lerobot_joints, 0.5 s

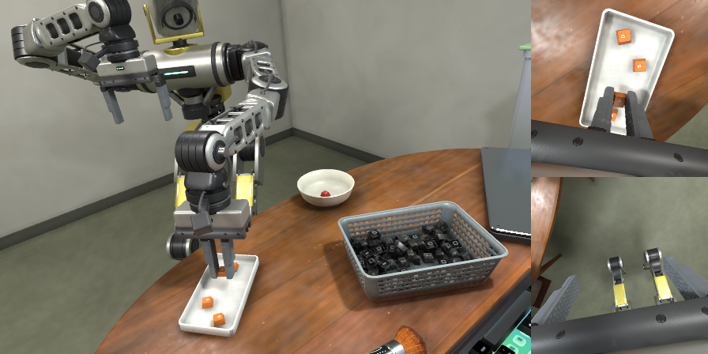R joints 115 6 -88 81 -66 98 -103, 401 39 243, 0 0 -100, 0 -100 0, 110. L joints 82 20 -72 35 71 -84 14, 649 259 41, 14 0 -99, 0 -100 0, 16. Torso joints 274. Camera 1039 456 432, -86 -22 -47, -18 98 -13
{"right_j1.pos": 114.7, "right_j2.pos": 6.1, "right_j3.pos": -88.0, "right_j4.pos": 81.1, "right_j5.pos": -66.2, "right_j6.pos": 98.1, "right_j7.pos": -102.8, "right_grip.pos": 100, "left_j1.pos": 81.7, "left_j2.pos": 20.0, "left_j3.pos": -71.9, "left_j4.pos": 34.9, "left_j5.pos": 70.9, "left_j6.pos": -84.1, "left_j7.pos": 13.6, "left_grip.pos": 15, "t1.pos": 274.2}

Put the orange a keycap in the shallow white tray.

{"right_j1.pos": 114.7, "right_j2.pos": 6.1, "right_j3.pos": -88.0, "right_j4.pos": 81.1, "right_j5.pos": -66.2, "right_j6.pos": 98.0, "right_j7.pos": -102.8, "right_grip.pos": 100, "left_j1.pos": 79.8, "left_j2.pos": 19.2, "left_j3.pos": -71.7, "left_j4.pos": 33.3, "left_j5.pos": 70.3, "left_j6.pos": -82.0, "left_j7.pos": 13.0, "left_grip.pos": 0, "t1.pos": 274.2}
